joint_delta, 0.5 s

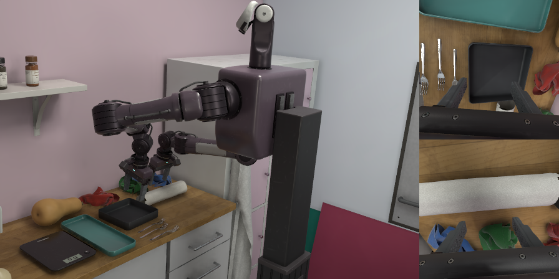R joints 22 -4 -19 70 9 -77 10, 602 -90 961, 26 0 -96, 0 100 0, 80. L joints 74 42 -99 102 -66 -25 58, 474 159 1013, 21 0 -98, 98 3 21, 76. Torso joints 942. Base. Camera -764 1255 1708, 60 -75 -27, -77 -64 6

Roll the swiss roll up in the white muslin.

R398537460633525473511500 L500499500498500501499500 B500500500
